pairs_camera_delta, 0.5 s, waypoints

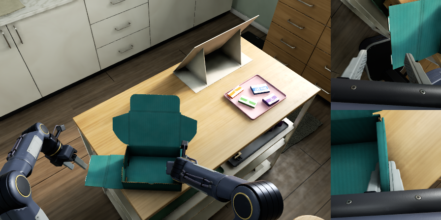R 62 232 1157, 3 15 99, 100 3 -3, 9. L -351 224 1141, 46 61 64, 86 -12 -50, 64. Base. Camera 1928, 0 -63 -77

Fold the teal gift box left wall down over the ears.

R: position x=+0 y=-1 z=+1 rotation rx=+0.8 ry=+0.0 rz=-0.2 grip=-9 | L: position x=-19 y=+10 z=+20 rotation rx=-3.1 ry=-4.7 rz=-10.1 | base forward=+0 left=+0 turn_left=+0.0
